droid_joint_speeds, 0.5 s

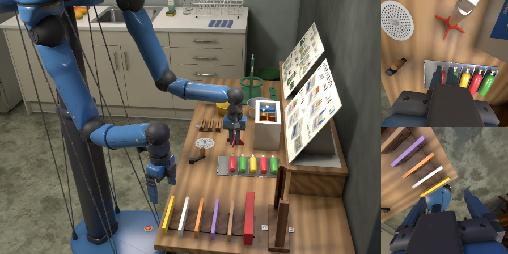R joints 4 16 98 0 -114 -4, 519 -248 195, 0 0 -100, 0 -100 0, 94. L joints 7 16 77 0 -93 103, 532 274 82, 1 1 -100, 94 35 1, 16. Torso joints 841. Base. Camera 1141 -1042 1063, -45 72 -53, 86 52 -3

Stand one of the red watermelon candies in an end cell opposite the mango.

[0.00, 0.00, 0.00, 0.00, 0.00, 0.00, 0.00, -0.03, 0.00, -0.08, 0.01, 0.06, 0.14, 0.83, 0.000, 0.000, 0.000, 0.000]
